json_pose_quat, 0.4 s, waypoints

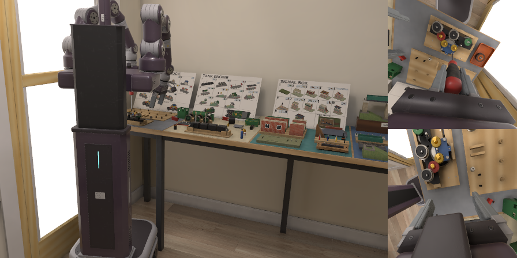R 368 -147 113, 9 29 -95, 96 -28 0, 94. L 425 16 203, -1 1 -100, 8 100 0, 30. Base. Camera -1618 -545 507, 96 8 -26, 9 -100 3
{"right": {"position": [0.368, -0.147, 0.113], "rotation": [0.090, -0.792, -0.591, -0.123], "gripper": 0.094}, "left": {"position": [0.425, 0.016, 0.203], "rotation": [0.004, -0.040, -0.999, -0.003], "gripper": 0.030}, "base": [0.000, 0.000, 0.000]}

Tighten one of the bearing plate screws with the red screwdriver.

{"left": {"position": [0.424, 0.017, 0.203], "rotation": [0.003, 0.422, -0.907, -0.005], "gripper": 0.021}}
